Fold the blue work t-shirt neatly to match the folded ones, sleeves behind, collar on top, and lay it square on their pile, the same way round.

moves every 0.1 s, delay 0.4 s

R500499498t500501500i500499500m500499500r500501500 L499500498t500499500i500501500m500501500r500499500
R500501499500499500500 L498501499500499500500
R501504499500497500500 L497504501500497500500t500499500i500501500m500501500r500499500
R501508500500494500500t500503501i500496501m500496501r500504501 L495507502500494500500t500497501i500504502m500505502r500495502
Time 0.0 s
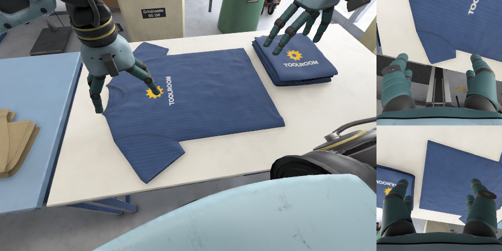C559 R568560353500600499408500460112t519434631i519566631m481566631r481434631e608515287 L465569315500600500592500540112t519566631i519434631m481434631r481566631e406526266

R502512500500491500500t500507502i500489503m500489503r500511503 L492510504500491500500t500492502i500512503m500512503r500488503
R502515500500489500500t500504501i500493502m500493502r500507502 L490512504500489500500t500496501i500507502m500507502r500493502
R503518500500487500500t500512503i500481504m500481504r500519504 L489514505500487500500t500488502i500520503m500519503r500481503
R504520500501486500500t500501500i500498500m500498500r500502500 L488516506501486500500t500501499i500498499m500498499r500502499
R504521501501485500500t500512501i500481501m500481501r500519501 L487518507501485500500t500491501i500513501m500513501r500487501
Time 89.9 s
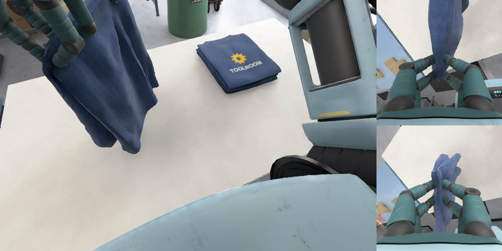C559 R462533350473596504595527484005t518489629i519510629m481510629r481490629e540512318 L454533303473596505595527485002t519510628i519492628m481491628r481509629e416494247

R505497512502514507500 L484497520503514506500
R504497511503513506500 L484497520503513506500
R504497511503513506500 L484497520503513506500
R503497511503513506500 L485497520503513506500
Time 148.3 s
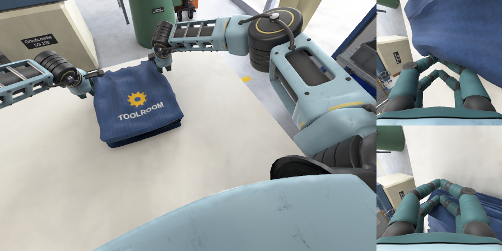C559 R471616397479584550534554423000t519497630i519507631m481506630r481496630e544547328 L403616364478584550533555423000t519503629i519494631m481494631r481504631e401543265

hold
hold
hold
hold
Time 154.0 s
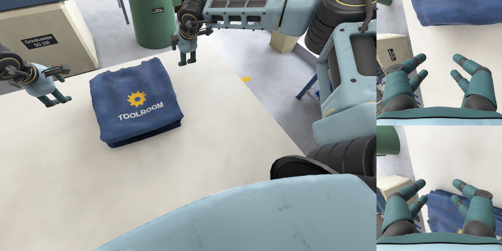C559 R494597390481588543535547419051t519466631i519533631m481533631r481467631e570535326 L395597343482588543535547419050t519533631i519467631m481467631r481533631e387531246

R511487474496500498500 L510487475496500498500
R512487473496500498500t500494500i500506500m500506500r500494500 L511487473495500498500t500506500i500494500m500493500r500506500
R513487472495500498500 L511487472495500498500t500504500i500495500m500495500
R514487470495500498500t500494500i500507500m500506500r500494500 L512487471495500498500t500506500i500493500m500494500r500506500
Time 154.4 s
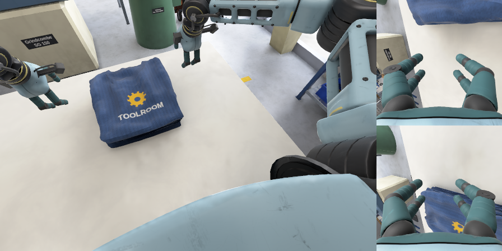C559 R498593384483590540536543417062t519461631i519539631m481539631r481461631e574533324 L397592337483590540536543417062t519539631i519462631m481462631r481539631e385528242

R514487469495500498500i500505500 L512487471495500498500t500504500i500495500
R514487468495500497500t500494500i500506500m500506500r500494500 L512487470495500498500t500505500i500494500m500494500r500507500
R514487469495500497500m500505500r500495500e512494492 L512487470495500498500t500504500
R513488469494500497500t500494500i500506500m500506500r500494500e512494492 L512488469495500498500t500505500i500494500m500494500r500506500e498494485
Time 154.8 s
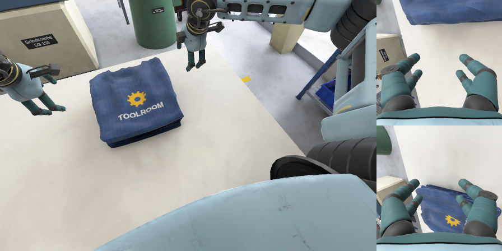C559 R501589376484592536537539416074t519455631i519544631m481544631r481456631e579531322 L400588329485592536537539416074t519545631i519456631m481455631r481544631e384526237

R513489469494500498500e513494491 L513488469495500498500t500504500
R514489468494500498500t499495500i500506500m500506500r500494500e512497492 L513489470494500498500t500505500i500494500m500494500r500506500
R514489469495500498500 L513489470494500498500
R514489470495500498500t500495500i500505500m500506500r500494500 L512490471495500498500t500505500i500495500m500494500r500505500
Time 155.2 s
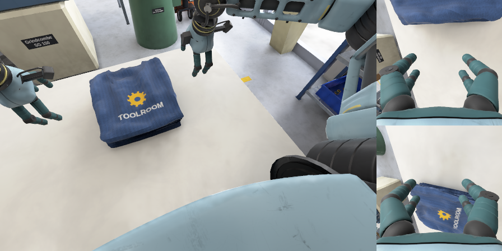C559 R506585366487594531537534414086t519449631i519551631m481550631r481450631e584530320 L404584320487594531537534414086t519551631i519449631m481450631r481551632e382525231

R513490471495500498500t500497500 L511490472495500498500
R512491472495500498500t500496500i500504500m500504500r500496500 L511491474496500498500t500504500i500496500m500496500r500504500
R511491473496500498500i500503500 L510491475496500498500i500497500
R510492476496500498500t500497500i500504500m500503500r500497500 L510492476496500498500t500503500i500496500m500497500r500504500
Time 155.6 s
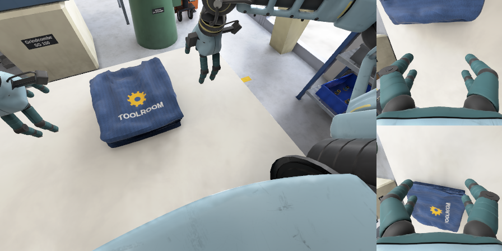C559 R510581356489596526538528412098t518443631i519557631m481557632r481443632e589529317 L408581310489596526538529412098t519557631i519443631m481444632r481557632e381524226

R510492477496500498500 L509493478496500498500
R509493480496500498500t500497500i500503500m500503500r500497500 L508494480496500498500t500503500i500497500m500497500r500503500
R508494482 L507494483
R507495485497500499500i500502500m500502500r500498500 L506495485497500499500t500502500i500498500m500498500
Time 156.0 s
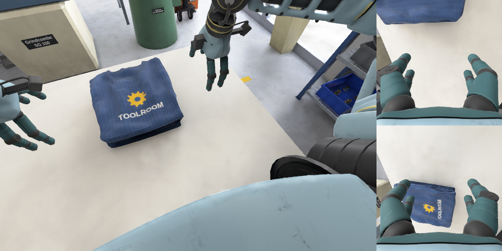C559 R514578348490597522539524411107t518438631i519561631m481562631r481438631e593529314 L411578302491597522538524411107t519562631i519439631m481438631r481562631e380524222

R506496487 L505495488r500501500
R504497491 L504497491
R502498494
R501499497
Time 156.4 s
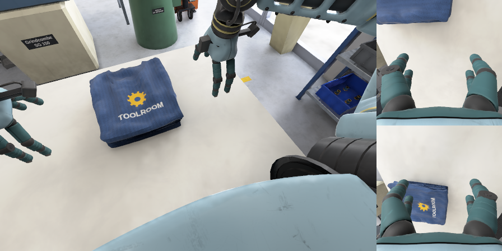C559 R517576341492598518539519410112t518435631i519565631m481565631r481435631e595530312 L414576295493598518539520410112t519565631i519435631m481435631r481565631e380524219

hold
hold
hold
hold
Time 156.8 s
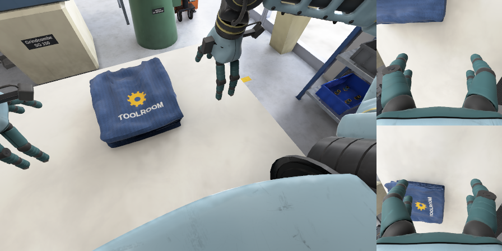C559 R518575338493598516539518410112t518434631i519566631m481566631r481434631e596530312 L415575292493598517539518410112t519566631i519434631m481434631r481566631e380525217

hold
hold
hold
hold
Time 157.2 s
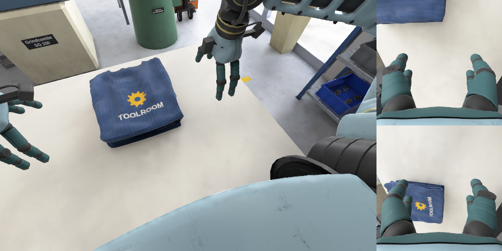C559 R518575338493598516539517410112t518434631i519566631m481566631r481434631e596530311 L415575292493598517539518410112t519566631i519434631m481434631r481566631e380525217

hold
hold
hold
hold
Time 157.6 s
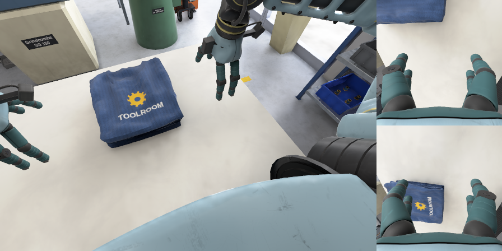C559 R518575338493598516539517410112t518434631i519566631m481566631r481434631e596530311 L415575292493598517539518410112t519566631i519434631m481434631r481566631e380525217

done
